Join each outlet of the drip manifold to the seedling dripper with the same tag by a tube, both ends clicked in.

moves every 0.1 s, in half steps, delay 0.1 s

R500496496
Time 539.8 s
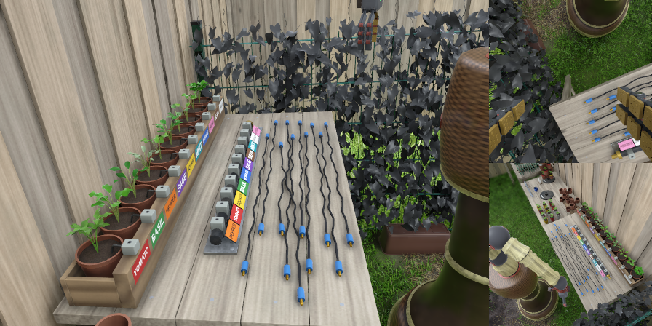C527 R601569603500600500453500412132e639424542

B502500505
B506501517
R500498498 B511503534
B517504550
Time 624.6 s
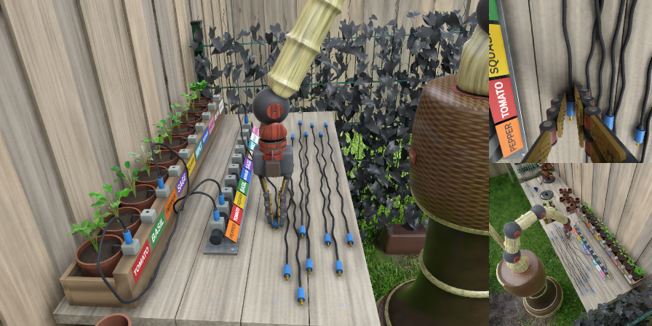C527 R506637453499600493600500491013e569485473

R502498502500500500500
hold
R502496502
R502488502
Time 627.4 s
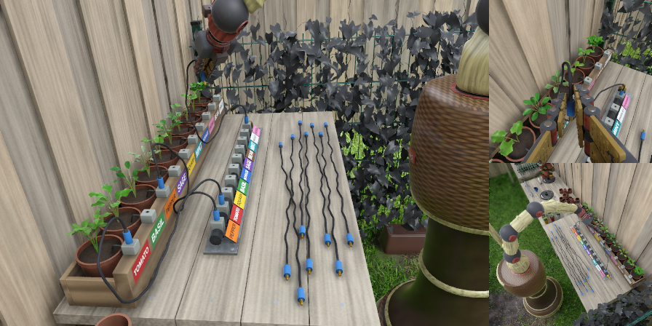C527 R464564536460555574587499548012e577464490

R526548622525484516500
R528548622525484516500
R528548620525484516500
R526554612525482518500
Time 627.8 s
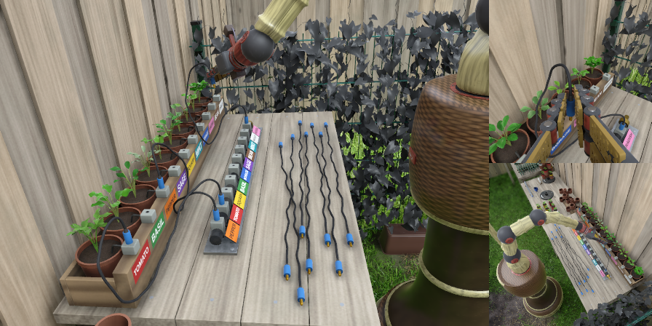C527 R469574561447536576582499558012e579474501

R523560602525482520500
R518572583523484520500
R508578565523484520500
R493576546519486517500
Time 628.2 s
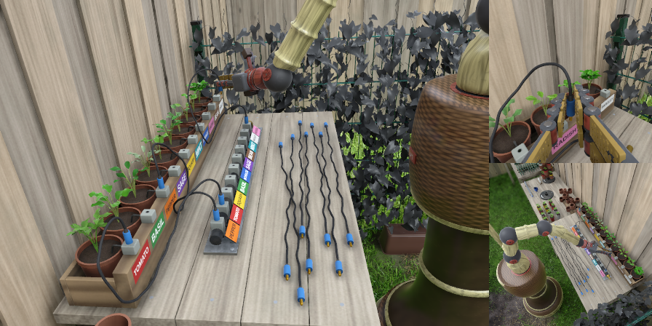C527 R471588579434515574574499567012e576493513

R480564529515488513500
R461542515509492509500
R451524507
R450510503502498502500
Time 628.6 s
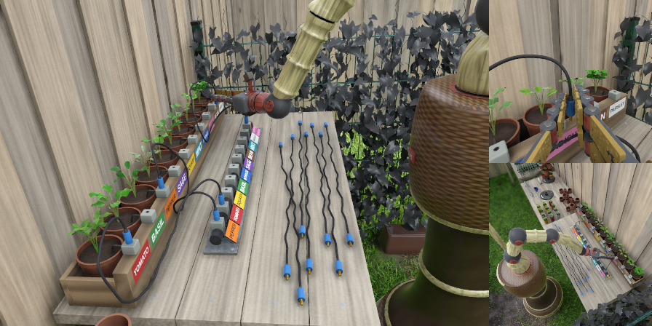C527 R463599583429505571571498571012e570509517

R456504499
R470500498
R484496499
R496496498
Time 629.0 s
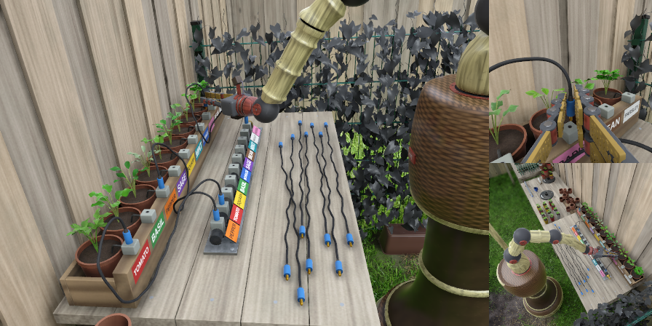C527 R456600583429505570570498571012e567513517

hold
hold
hold
hold
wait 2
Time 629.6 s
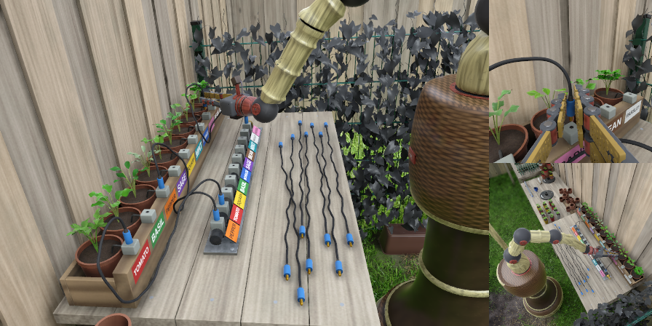C527 R456600583429505570570498571012e567513517

R502496498
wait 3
R504500500
R504506500
R504512500
R502514502
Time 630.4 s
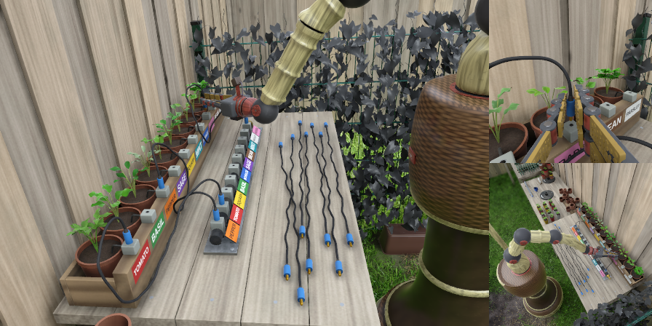C527 R456601583429505570570498571012e566514517

R502516500
R504516500498500500500
R506514498
R506516498498500498500
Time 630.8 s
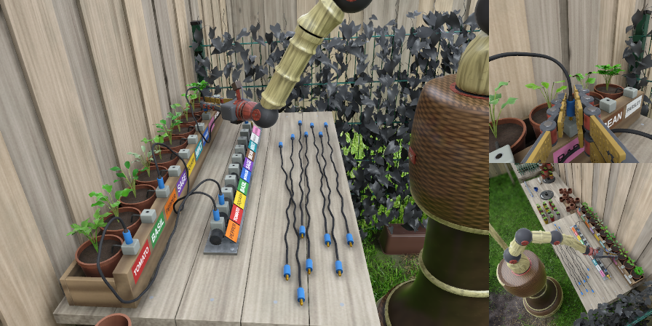C527 R456604584429505570570499571012e565517518

R506516498498500496500
hold
hold
R508518499
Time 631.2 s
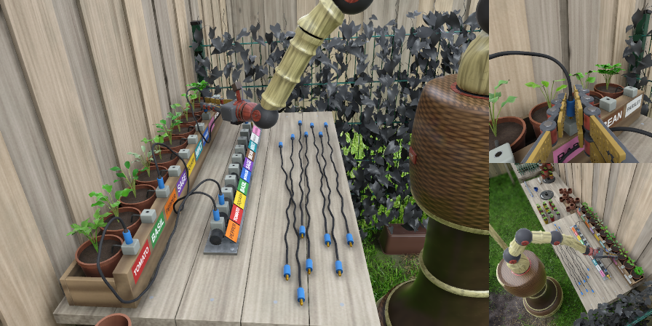C527 R456605584429505570570498571012e565517518

R508522499
R510532499496500496500
R512542497
R514546497
